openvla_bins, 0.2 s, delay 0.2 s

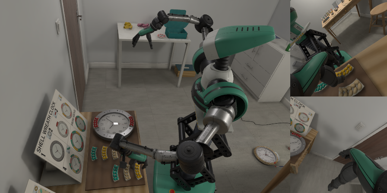R -15 -330 1295, -9 78 62, -99 -13 1, 96, tips 15 -12 123, 21 106 124, 4 106 125, -13 107 122, -28 104 102. L -34 363 1004, -8 79 61, -98 3 -17, 19, tips 15 -23 124, 16 -71 126, 6 -43 74, -10 -40 66, -21 -39 60. Base. Camera 955, 10 -78 -62

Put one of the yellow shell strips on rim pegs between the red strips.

128 128 128 128 128 128 255 128 128 128 128 128 128 128 128 128 128 128 128 128 128 128 127 130 131 128 128 128 51 128 128 128 128 128 128 128 128 128 128 128 128 128 128 128 128 128 128
